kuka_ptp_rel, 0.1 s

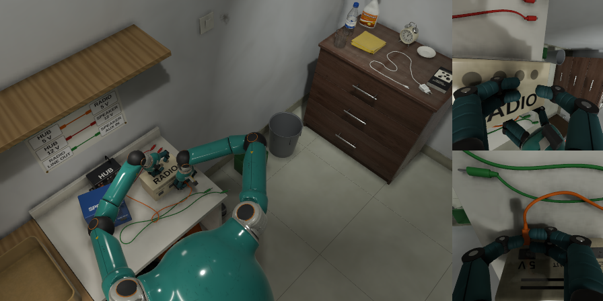R joints 101 69 -87 108 80 -69 -33, 518 -210 34, 15 0 -99, -14 99 -2, 6, tips 0 -14 130, 12 10 130, -12 9 130. L joints 98 19 -52 65 -110 67 -18, 613 -161 118, 22 -53 -82, 15 -81 56, 21, tips 0 20 129, 12 -19 130, -12 -18 131. Torso joints 402. Base. Camera -382 193 1553, 49 -35 -80, -58 -82 0

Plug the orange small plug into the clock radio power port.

R: PTP_REL {A1 -0.87, A2 -0.08, A3 -0.09, A4 -0.24, A5 -0.02, A6 0.74, A7 -0.33}
R: GRIP(0.0)
L: GRIP(26.6)
